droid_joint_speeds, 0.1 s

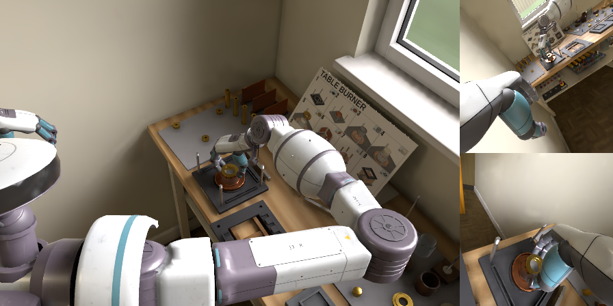R joints 89 82 -73 113 105 -51 -40, 594 -369 75, 1 0 -100, 47 88 1, 50, tips 21 22 153, 34 92 155, 9 92 154. L joints 67 47 -15 137 85 -98 5, 501 170 257, 1 0 -100, -49 87 0, 58, tips 21 -19 153, 30 -97 154, 6 -97 155. Torso joints 453. Base. Camera -247 -382 1100, 66 1 -75, 1 -100 0

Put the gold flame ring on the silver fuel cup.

[0.02, 0.01, 0.02, 0.01, 0.00, -0.03, 0.02, 0.58, 0.008, -0.016, 0.002, 0.001, 0.014, 0.001, 0.000, 0.014, 0.003, 0.00, 0.00, 0.00, 0.00, 0.00, 0.00, 0.00, 0.51, 0.000, 0.000, 0.000, 0.000, 0.000, 0.000, 0.000, 0.000, 0.000, 0.000, 0.000, 0.000, 0.00]
